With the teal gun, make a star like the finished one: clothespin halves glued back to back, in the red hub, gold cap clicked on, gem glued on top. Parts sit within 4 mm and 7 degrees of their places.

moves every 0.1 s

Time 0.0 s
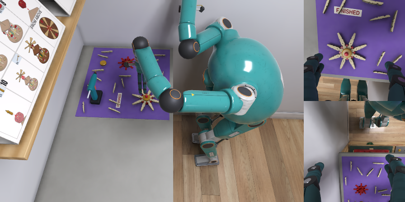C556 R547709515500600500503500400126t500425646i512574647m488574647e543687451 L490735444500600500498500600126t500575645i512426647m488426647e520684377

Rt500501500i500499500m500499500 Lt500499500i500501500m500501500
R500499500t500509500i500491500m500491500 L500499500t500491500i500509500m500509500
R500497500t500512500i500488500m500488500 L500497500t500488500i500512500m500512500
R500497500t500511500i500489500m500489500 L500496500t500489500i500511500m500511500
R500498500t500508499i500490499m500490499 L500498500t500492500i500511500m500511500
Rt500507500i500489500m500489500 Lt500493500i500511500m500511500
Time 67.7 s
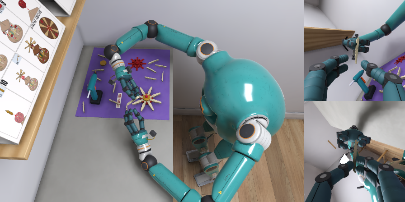C556 R483712401547536419539574555002t500491645i512511646m488509646e500705508 L481724388468456584551567555026t500522645i512479647m488479647e557742293

hold
L499497509500496494500
L499493517500491488500
L500493518500491488500
L499495514500493491500t500496500i500505500m500505500
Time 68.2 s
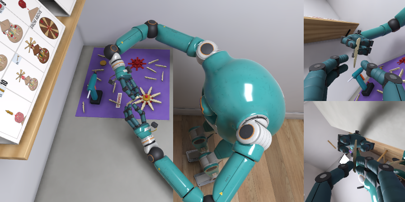C556 R483712401547536419539574555002t500491645i512511646m488509646e500705508 L480722394455461580553560559026t500522645i512479647m488479647e559747294

L497496511500496495500t500495500i500506500m500506500
L496496509t500495500i500506500m500506500
L497497506t500495500i500506499m500506499
Lt500495500i500506500m500506500
Lt500495500i500506500m500506500
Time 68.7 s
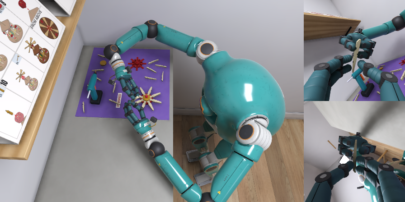C556 R483712401546536419539574555002t500491645i512511646m488509646e500705508 L479720398450463579554558561009t500514645i512488647m488488647e558751298

Lt500495500i500505500m500505500
Lt500495500i500506500m500506500
Rt500507497i500493497 Lt500495500i500501499m500506499
Lt500498499i500503499m500502499
Lt500495497i500505497m500504497
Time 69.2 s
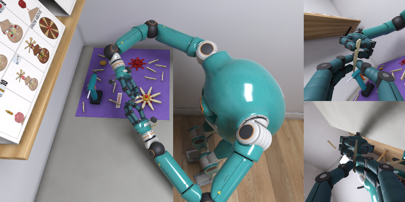C556 R483712401546536419539574555002t500491645i512511646m488509646e500705508 L479720398450463579554558561002t500511646i512491647m488491648e558751298

Lt500493496i500507497m500506497
hold
Rt500505498i500495498m500497499 Lt500493497i500507497
Rt500502499i500498499m500499499
Rt500499500i500501500m500501500
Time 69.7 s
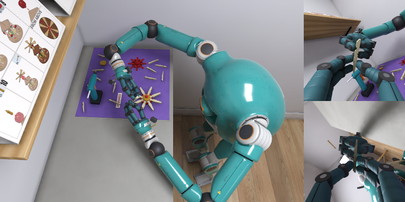C556 R483712401546536419539574555003t500491645i512512647m488510646e500705508 L479720398450463579554558561001t500510645i512492647m488492647e558751298

Rt500498500i500502500m500502500
Rt500497500i500503500m500503500
Rt500496500i500504500m500504500
Rt500492500i500506500m500506500
Ri500503500
